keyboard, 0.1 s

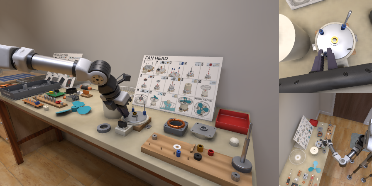R -70 284 583, 28 86 42, 84 0 -54, 11. Base. Camera 1140, -1 32 95, 100 3 0

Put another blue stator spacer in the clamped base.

> x11
